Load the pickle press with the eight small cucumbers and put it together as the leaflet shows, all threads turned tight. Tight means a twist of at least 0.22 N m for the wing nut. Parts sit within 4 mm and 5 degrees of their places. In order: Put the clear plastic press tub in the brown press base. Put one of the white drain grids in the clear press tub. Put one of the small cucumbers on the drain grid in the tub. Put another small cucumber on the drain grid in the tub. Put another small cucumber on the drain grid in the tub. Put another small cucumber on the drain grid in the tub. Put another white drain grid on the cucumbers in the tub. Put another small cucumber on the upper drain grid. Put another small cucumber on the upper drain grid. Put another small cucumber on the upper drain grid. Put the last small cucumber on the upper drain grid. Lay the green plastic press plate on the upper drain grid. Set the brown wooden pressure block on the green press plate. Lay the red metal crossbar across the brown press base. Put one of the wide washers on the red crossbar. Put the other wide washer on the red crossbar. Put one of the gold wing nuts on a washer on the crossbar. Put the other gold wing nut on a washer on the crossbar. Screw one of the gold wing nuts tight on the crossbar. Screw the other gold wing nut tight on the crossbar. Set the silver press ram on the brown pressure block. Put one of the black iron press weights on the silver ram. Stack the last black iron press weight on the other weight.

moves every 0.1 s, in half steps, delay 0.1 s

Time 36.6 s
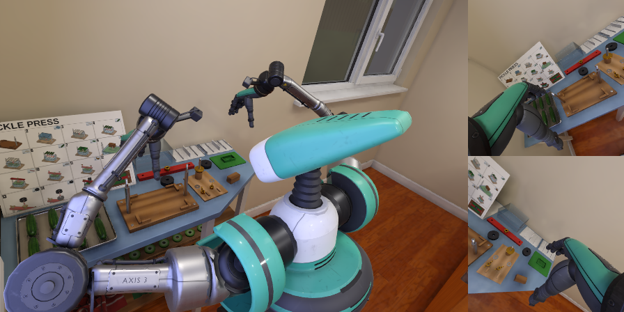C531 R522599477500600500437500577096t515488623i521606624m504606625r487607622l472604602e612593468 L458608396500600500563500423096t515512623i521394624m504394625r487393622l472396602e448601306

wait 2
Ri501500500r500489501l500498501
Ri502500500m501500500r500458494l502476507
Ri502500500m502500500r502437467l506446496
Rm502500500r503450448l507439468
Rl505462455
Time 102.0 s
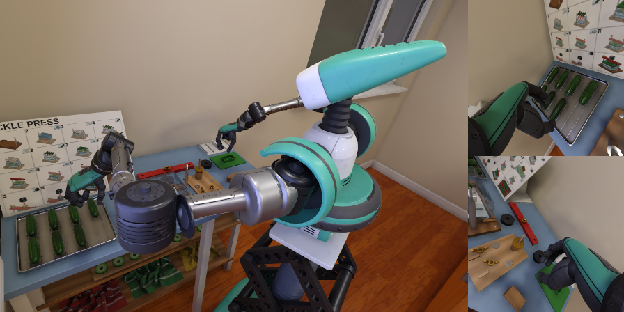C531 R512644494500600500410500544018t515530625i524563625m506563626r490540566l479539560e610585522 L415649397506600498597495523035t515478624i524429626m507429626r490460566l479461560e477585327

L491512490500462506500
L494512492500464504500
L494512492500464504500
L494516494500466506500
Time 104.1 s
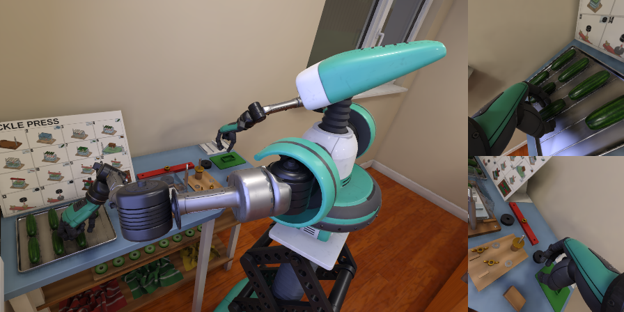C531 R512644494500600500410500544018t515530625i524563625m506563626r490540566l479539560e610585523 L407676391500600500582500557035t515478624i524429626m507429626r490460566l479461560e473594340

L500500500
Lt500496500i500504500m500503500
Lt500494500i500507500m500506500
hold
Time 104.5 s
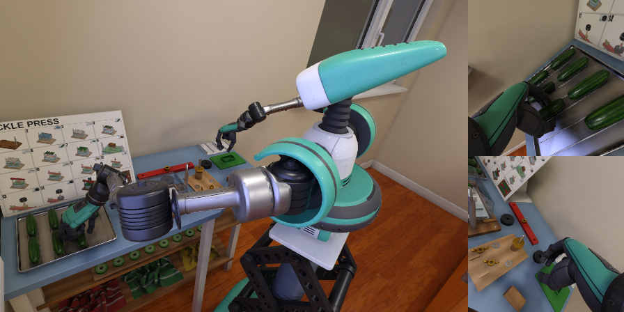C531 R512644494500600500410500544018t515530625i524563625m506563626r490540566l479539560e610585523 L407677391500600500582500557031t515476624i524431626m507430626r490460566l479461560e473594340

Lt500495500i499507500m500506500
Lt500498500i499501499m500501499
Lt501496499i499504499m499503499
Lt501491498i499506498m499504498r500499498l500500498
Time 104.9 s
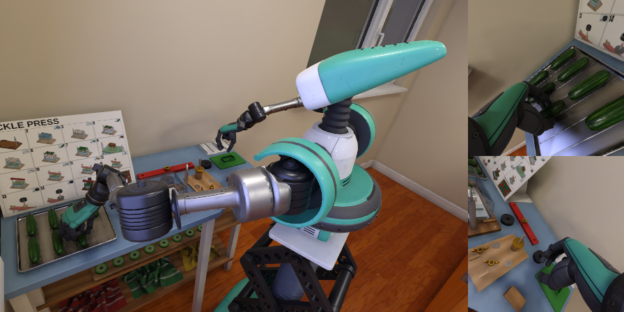C531 R512644494500600500410500544018t515530625i524563625m506563626r490540566l479539560e610585523 L407677391500600500582500557024t515473625i524434626m507434626r490460566l479461560e473594340

Lt501490497i499507498m500505498r500500497l501500497
Lt501490497i499508498m500506498r500500497
Lr500500497l501499497
Lr500500497
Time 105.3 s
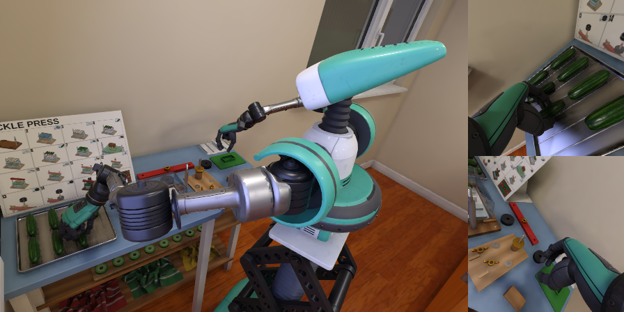C531 R512644494500600500410500544018t515530625i524563625m506563626r490540566l479539560e610585522 L407677391500600500582500557022t515472624i524435626m506435625r490460563l479461557e473594340

Lr500500497l500500498
Lr500500497l500500498
L502496500
L502476500i499506499r500499498l500499498
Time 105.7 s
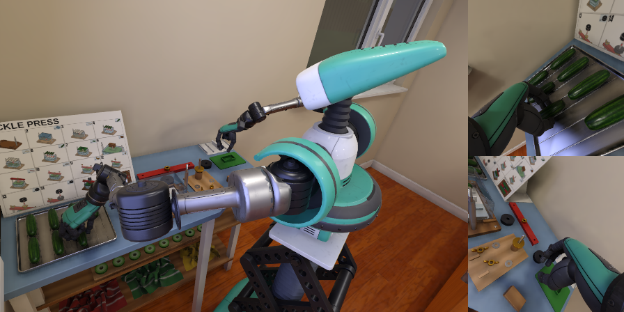C531 R512644494500600500410500544018t515530625i524563625m506563626r490540566l479539560e610585522 L407677391500600500582500557022t515472624i524435626m506435625r490460559l479460554e473594340

L500452500
L500428500e503472484
L500412500t500489498m500504499r499499499l500499499e505466480
L500406500e505468482
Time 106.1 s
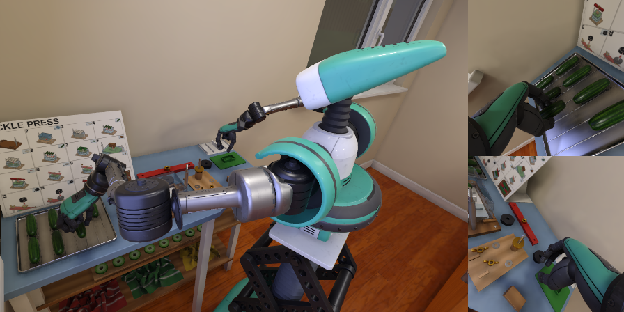C531 R512644495500600500410500544018t515530625i524563625m506563626r490540566l479539560e610585522 L407665391500600500582500557022t515472624i523435626m506435625r490459558l479459552e473591338

L504410502e505476484
L511410509i500506498r500499499l500499499e503474490
L521414517500500498500e502474496
L538420532506500492500
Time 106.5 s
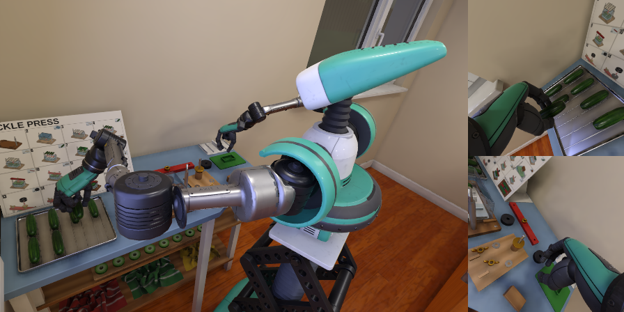C531 R512644494500600500410500544018t515530625i524563625m506563626r490540566l479539560e610585522 L409646392500600500582500557022t514472624i524436626m507435626r490458556l478458551e474585334

L555434545509500485500
L567452556511500483500
L574468564513500481500
L580480568513500479500e493488522
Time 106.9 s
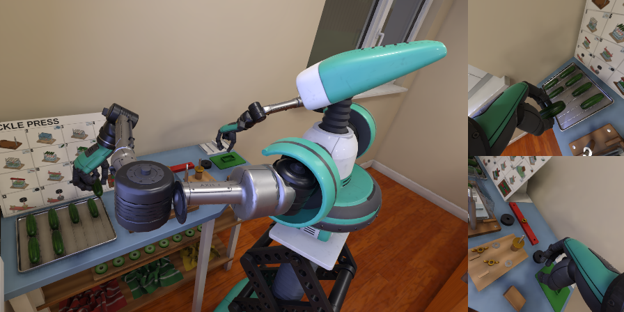C531 R512644494500600500410500544018t515530625i524563625m506563626r490540566l479539560e610585522 L421633403509599507581488557022t514472624i524436626m507435626r490458556l478458551e474581335

L582484570513500481500
L582484572513500481500
L582484570513500481500t502490497r500499500
L582484570513500481500
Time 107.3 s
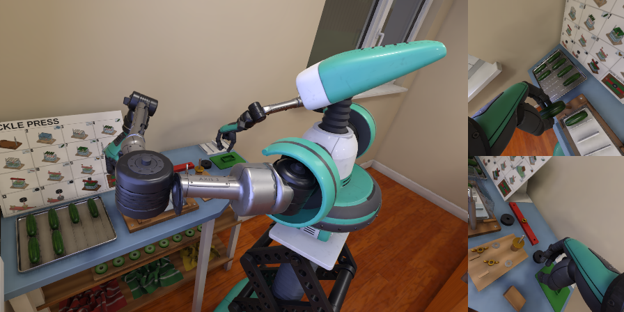C531 R512644494500600500410500544018t515530625i524563625m506563626r490540566l479539560e610585523 L439629418523596516579472555022t514472624i524436626m507435626r490458556l478458551e472579340

L580486570513498479500e492494538
L580498570515500477500e494498532
L576512566517500479500e494508532
L565540554511500483500e495518524
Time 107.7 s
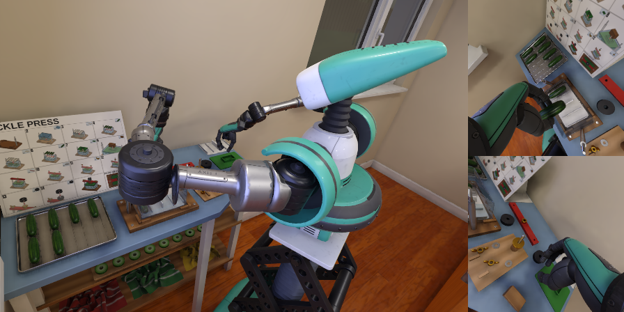C531 R512644495500600500410500544018t515530625i524563625m506563626r490540566l479539560e610585522 L459628434538589527572453551022t514472624i524436626m507435626r490457556l478458551e470579350

L546562542507500490500
L527580525
L513592509
L504590502
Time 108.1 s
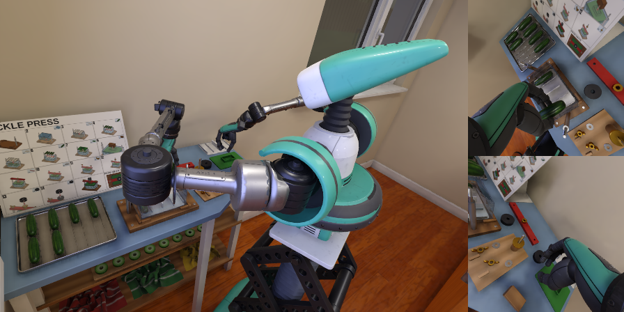C531 R512644494500600500410500544018t515530625i524563625m506563626r490540566l479539560e610584522 L466642440542586529570449550022t514472624i524436626m507435626r490457556l478458551e470584353

L500588500
L500574498e500524502
L500554498t503489498m499505498e500516502
L500528500e500508500
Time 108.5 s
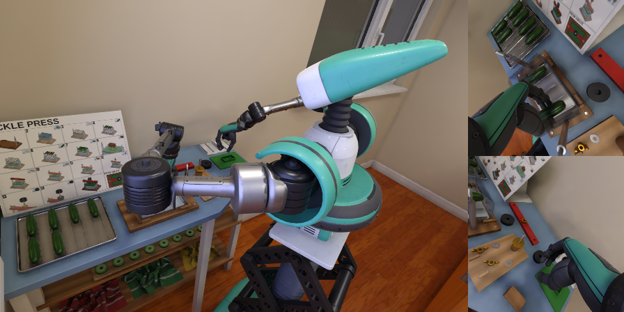C531 R512644494500600500410500544018t515530625i524563625m506563626r490540566l479539560e610585522 L467660441542586530570448549022t514472624i524436626m506435626r490457556l478458551e470592354

hold
hold
hold
hold
L500508502
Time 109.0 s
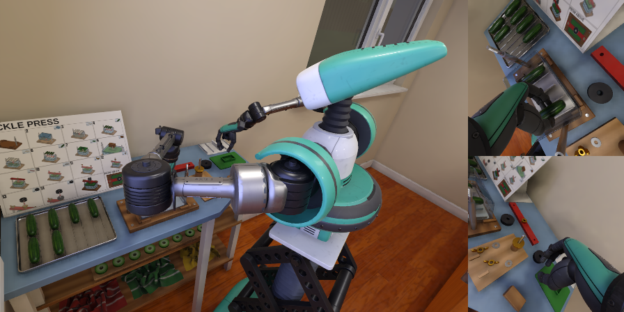C531 R512644494500600500410500544018t515530625i524563625m506563626r490540566l479539560e610585522 L467661441542586530570448549022t515472624i524435626m506435625r490457556l478458551e470592355

L500518504502500502500
L502524504t501490497
L502520504
L500512502
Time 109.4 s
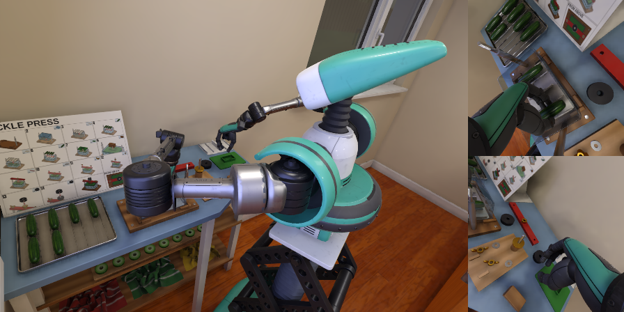C531 R512644495500600500410500544018t515530625i524563625m506563626r490540566l479539560e610585522 L467665441542586530570448549022t515472624i524435626m506435625r490457556l478458551e470593355

Lt500492498i499505499m500503499
Lt500497500i500502500m500501500
Lt500501500i500499500m500499500
Lt501501500i500499500m500499500
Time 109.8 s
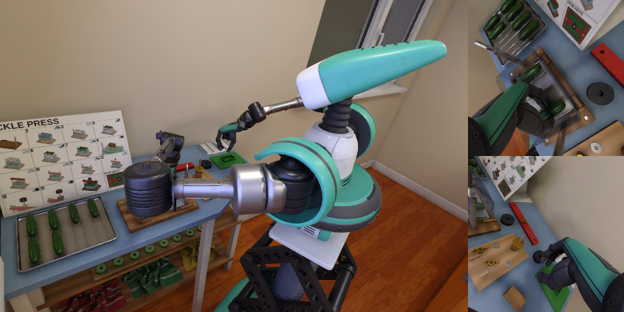C531 R512644494500600500410500544018t515530625i524563625m506563626r490540566l479539560e610585522 L467666442542586531570448549023t515473624i524435626m506435626r490457556l478458551e470594355

Lt501502500i500498500m500498500
Lt500502500i500498500m500498500
Lt500502500i500497500m500498500
Lt500501500r500501502l501502502
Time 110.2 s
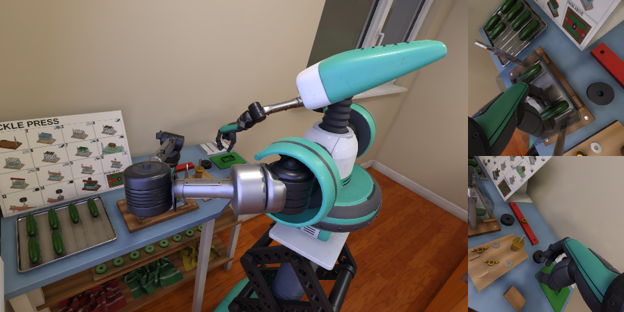C531 R512644494500600500410500544018t515530625i524563625m506563626r490540566l479539560e610585522 L467666442542586531570448549028t515475624i525433626m506432626r490457556l478458551e470594355

Lr500502506l500501503
Li499500499r500501505l501502506
Lr500501503l500501504
Lr500500502
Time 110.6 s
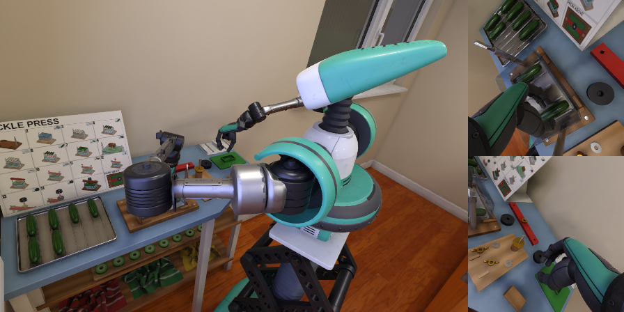C531 R512644494500600500410500544018t515530625i524563625m506563626r490540566l479539560e610585522 L467666442541586531570448549030t515476624i524431625m506431626r490459561l479460556e470594355

Lr500500502l500500502
Lr500500502
Lr500500502
L500498500t500497500i500502500m500504499r500501503l501501502
L502492500498500502500t500491500i500507500m500506499
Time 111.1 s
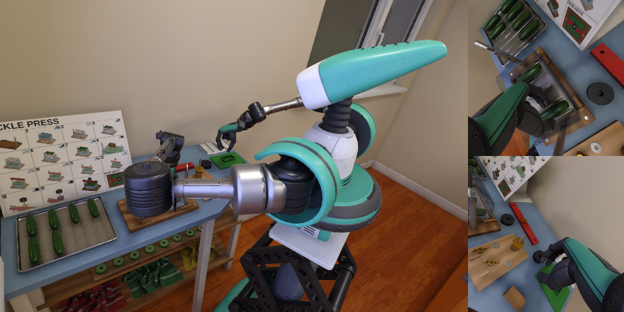C531 R512644494500600500410500544018t515530625i524563625m506563626r490540566l479539560e610585522 L467666442541586531570448549030t515476624i524431625m506431626r490459564l478460558e470594355

L504486500496500506500t500490500i500510500
L506488502489502515500t500495500i500504500m500504500
L508492502483504521500t500496500i500504500m500504500
L508496502481504523500t499500500i500500501m500501500
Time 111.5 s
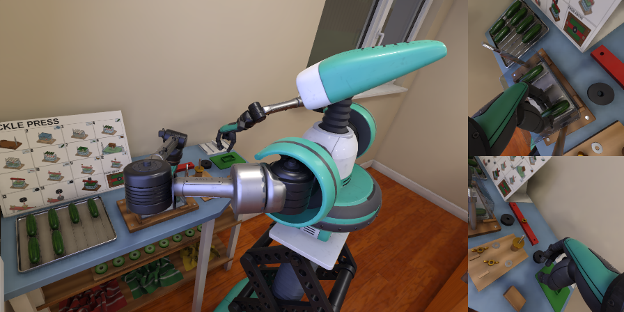C531 R512644494500600500410500544018t515530625i524563625m506563626r490540566l479539560e610585522 L467664441537589527573454550014t515467624i524439625m506437625r490460566l479461560e470593357

L506500500483502521500t500496499i500503500m500501500r500500499l500500499
L504506500489502515500t500499500i500501500m500501501r499500500l500499500
L504510500t500497499i500502499m500501500r500500499
L502508498t501493498i499504499m500503499r500500498l500500498
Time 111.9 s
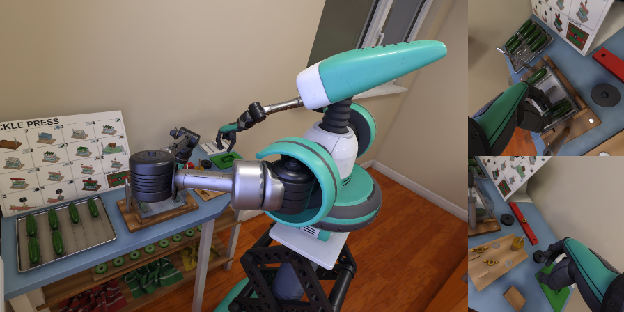C531 R512644495500600500410500544018t515530625i524563625m506563626r490540566l479539560e610585522 L468665441524596516580471553010t515465624i524441626m506439625r490460566l479461559e470592364

Lt500501500i501500500m500501500r500500501l500501500
Li500499500r500500501l500500501
hold
hold
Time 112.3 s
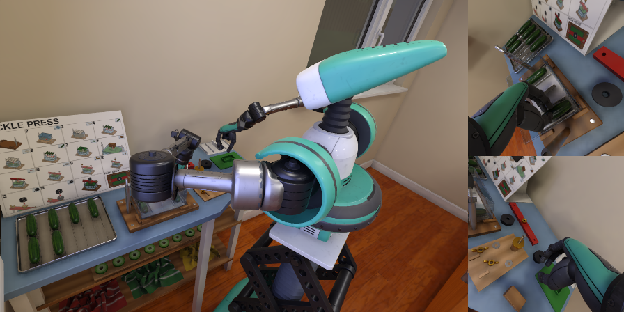C531 R512644494500600500410500544018t515530625i524563625m506563626r490540566l479539560e610585522 L468666441523596515580472553007t515464624i524442625m506441625r490460566l479461559e470593364

L500500500
L500502500500500502500
hold
hold
L500502498500498500500
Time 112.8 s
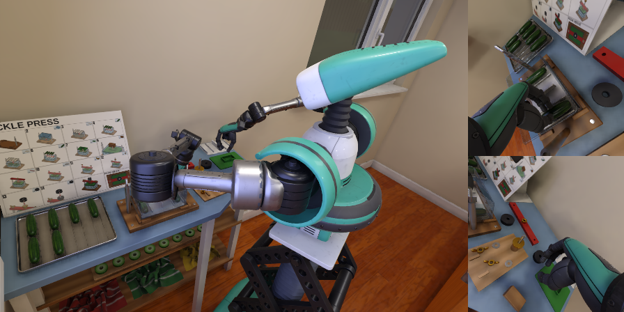C531 R512644494500600500410500544018t515530625i524563625m506563626r490540566l479539560e610585522 L468666441523596515580473553009t515465624i523441625m506441625r490460566l479461560e470593364

L502502496500496500500
L502502494500496500500
L502502494500496500500
hold
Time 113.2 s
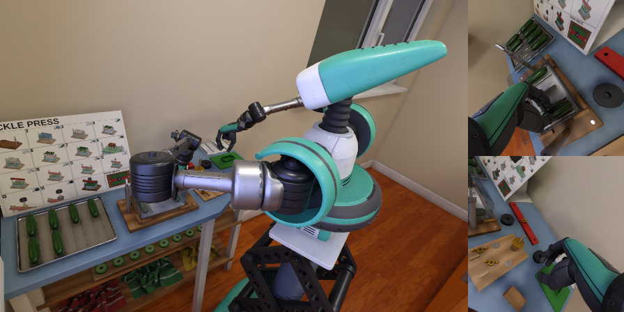C531 R512644495500600500410500544018t515530625i524563625m506563626r490540566l479539560e610585522 L468667440522596516579473554009t515465624i523441625m506441625r490460566l479461560e470593364

L500502498500498500500l500501499
L500502498
hold
Ll501500500
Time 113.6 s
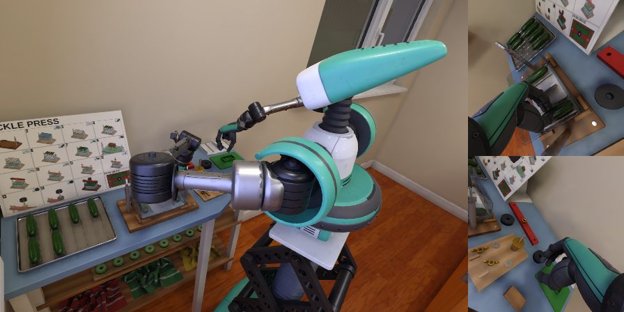C531 R512644495500600500410500544018t515530625i524563625m506563626r490540566l479539560e610585522 L468667440522596516578473556009t515466624i523441625m506441625r490460566l479461559e470593364

hold
hold
Lt500499501
L502496500
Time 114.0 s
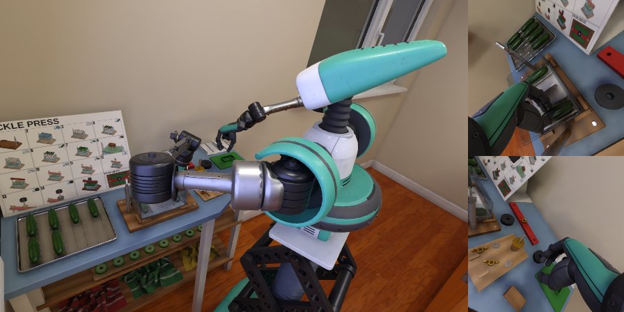C531 R512644495500600500410500544018t515530625i524563625m506563626r490540566l479539560e610585522 L468667440522596516578473556010t515466624i523441625m506441625r490460566l479461559e470593364

L502490500
L502488498
L500490498l500499501
L500496500
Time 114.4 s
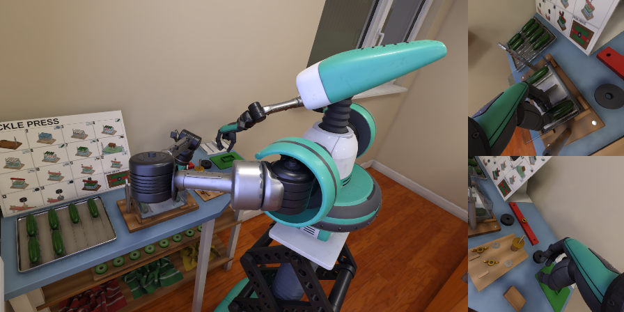C531 R512644495500600500410500544018t515530625i524563625m506563626r490540566l479539560e610585522 L469666440522596516578473556009t515465625i523441625m506441625r490460566l479461559e470593364

hold
hold
hold
L500496504500498500500l500501500
L498494508
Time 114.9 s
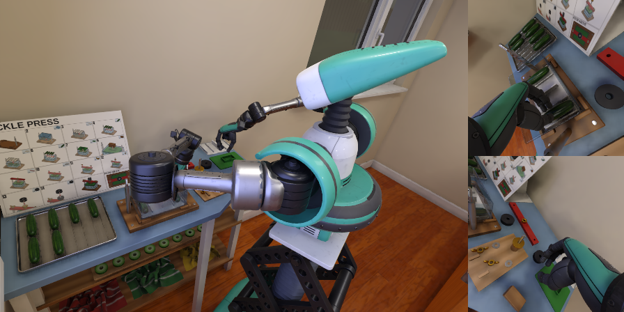C531 R512644495500600500410500544018t515530625i524563625m506563626r490540566l479539560e610585522 L468665440522596516578473556009t515465625i523441625m506441625r490460566l479460560e470593364

L498500506500498500500
L500508502
hold
L500502500
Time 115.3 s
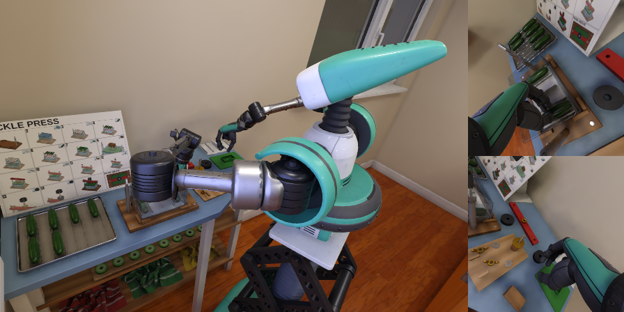C531 R512644495500600500410500544018t515530625i524563625m506563626r490540566l479539560e610585522 L468666441522596516577473557009t515465625i523441625m506441625r490460566l479461560e470593365

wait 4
L500502500
hold
L502502498
L502502496500502500500
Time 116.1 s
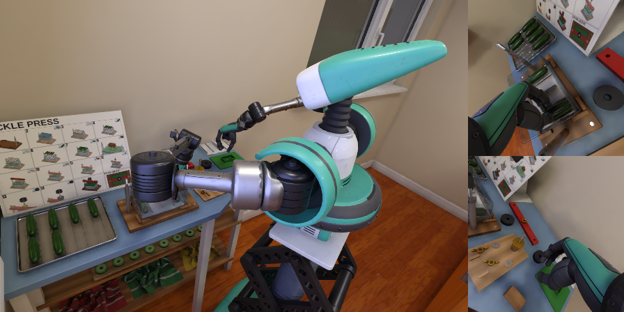C531 R512644494500600500410500544018t515530625i524563625m506563626r490540566l479539560e610585522 L468666441522596516578473557009t515465625i523441625m506441625r490460566l479461560e470593365

L502502496
L504502496500502500500
L502502496500502500500
hold
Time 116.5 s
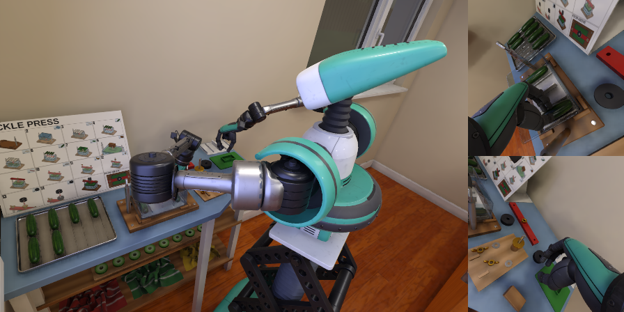C531 R512644494500600500410500544018t515530625i524563625m506563626r490540566l479539560e610585522 L469667440522596516578473556009t515465625i523441625m506441625r490460566l479461560e470593364

L502502498
L502502498t500501499
Ll500499499
hold
hold
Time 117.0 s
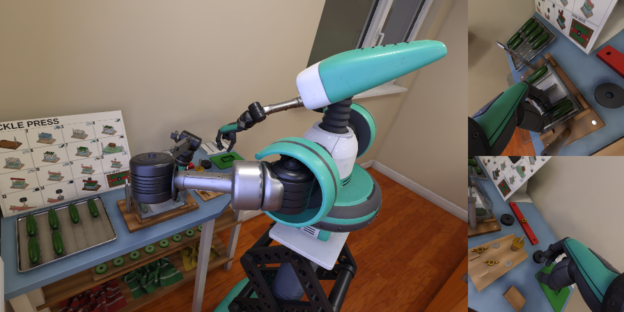C531 R512644495500600500410500544018t515530625i524563625m506563626r490540566l479539560e610585522 L469667440522596515579473556010t515466624i523441625m506441625r490460566l479461559e470594364

hold
L500494500
L500486500m501501499l500500501
hold
L502494498m500501500
